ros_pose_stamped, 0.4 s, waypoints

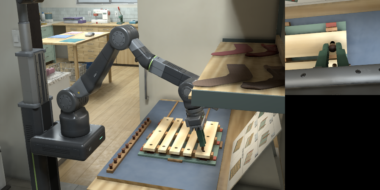R 719 -157 93, 25 0 -97, 0 -100 0, 15. Base. Camera 858 -1387 685, -29 91 -30, 96 30 -2
pose: {position: {x: 0.7185, y: -0.1573, z: 0.0928}, orientation: {x: 0.992, y: -0.002, z: 0.127, w: 0.001}}
gripper: {position: 0.0146}
base: {forward: 0.0000, left: 0.0000, turn_left: 0.000}

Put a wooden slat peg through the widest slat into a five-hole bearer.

pose: {position: {x: 0.7223, y: -0.1579, z: 0.0933}, orientation: {x: 0.991, y: -0.002, z: 0.130, w: 0.001}}
gripper: {position: 0.0000}
